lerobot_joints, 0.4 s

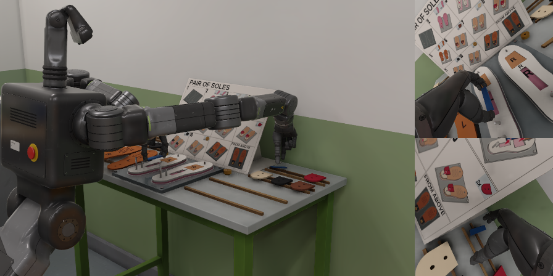R joints 99 22 -103 29 115 -60 -28, 716 -270 50, -13 -8 -99, 86 50 -15, 93, tips 15 -7 124, 24 101 126, 6 101 126, -10 40 66, -22 39 60. L joints 100 31 -98 127 52 -88 98, 432 57 55, 0 0 -100, -100 0 0, 60, tips 14 -8 124, 24 -83 126, 6 -83 125, -10 -43 56, -22 -42 51. Torso joints 216. Base. Camera -690 -1274 582, 70 67 -26, 69 -72 -1
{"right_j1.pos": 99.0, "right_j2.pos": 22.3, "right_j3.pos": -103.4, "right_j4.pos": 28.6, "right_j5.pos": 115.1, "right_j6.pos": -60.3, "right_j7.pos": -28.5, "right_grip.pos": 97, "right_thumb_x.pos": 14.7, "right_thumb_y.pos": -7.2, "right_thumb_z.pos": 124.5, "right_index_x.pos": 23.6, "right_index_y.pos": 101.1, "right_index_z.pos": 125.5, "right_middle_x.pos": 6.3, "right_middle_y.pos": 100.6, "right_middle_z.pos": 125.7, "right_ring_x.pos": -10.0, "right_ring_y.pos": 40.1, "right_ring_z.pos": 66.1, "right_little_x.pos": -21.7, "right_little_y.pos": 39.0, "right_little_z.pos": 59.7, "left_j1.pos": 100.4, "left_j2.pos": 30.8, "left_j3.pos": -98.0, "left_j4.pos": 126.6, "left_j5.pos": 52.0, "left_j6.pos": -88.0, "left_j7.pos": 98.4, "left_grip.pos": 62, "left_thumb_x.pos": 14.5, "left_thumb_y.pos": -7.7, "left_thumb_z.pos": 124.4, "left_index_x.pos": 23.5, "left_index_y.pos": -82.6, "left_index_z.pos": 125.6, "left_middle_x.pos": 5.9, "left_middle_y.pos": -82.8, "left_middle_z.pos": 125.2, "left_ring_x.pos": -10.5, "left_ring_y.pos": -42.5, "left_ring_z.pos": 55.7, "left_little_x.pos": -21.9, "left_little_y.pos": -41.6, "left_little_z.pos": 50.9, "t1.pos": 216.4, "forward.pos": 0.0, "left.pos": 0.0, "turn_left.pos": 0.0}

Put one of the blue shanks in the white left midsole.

{"right_j1.pos": 99.0, "right_j2.pos": 22.3, "right_j3.pos": -103.4, "right_j4.pos": 28.6, "right_j5.pos": 115.1, "right_j6.pos": -60.3, "right_j7.pos": -28.5, "right_grip.pos": 97, "right_thumb_x.pos": 14.7, "right_thumb_y.pos": -7.5, "right_thumb_z.pos": 124.8, "right_index_x.pos": 23.6, "right_index_y.pos": 100.7, "right_index_z.pos": 125.4, "right_middle_x.pos": 6.3, "right_middle_y.pos": 100.8, "right_middle_z.pos": 125.7, "right_ring_x.pos": -10.1, "right_ring_y.pos": 39.7, "right_ring_z.pos": 65.7, "right_little_x.pos": -21.4, "right_little_y.pos": 38.5, "right_little_z.pos": 59.4, "left_j1.pos": 99.3, "left_j2.pos": 30.6, "left_j3.pos": -98.8, "left_j4.pos": 126.5, "left_j5.pos": 50.3, "left_j6.pos": -87.8, "left_j7.pos": 99.1, "left_grip.pos": 47, "left_thumb_x.pos": 15.8, "left_thumb_y.pos": -19.3, "left_thumb_z.pos": 124.6, "left_index_x.pos": 22.9, "left_index_y.pos": -76.1, "left_index_z.pos": 125.4, "left_middle_x.pos": 6.0, "left_middle_y.pos": -77.3, "left_middle_z.pos": 124.4, "left_ring_x.pos": -10.7, "left_ring_y.pos": -42.8, "left_ring_z.pos": 55.4, "left_little_x.pos": -21.2, "left_little_y.pos": -40.8, "left_little_z.pos": 51.7, "t1.pos": 216.5, "forward.pos": 0.0, "left.pos": -0.1, "turn_left.pos": 0.0}
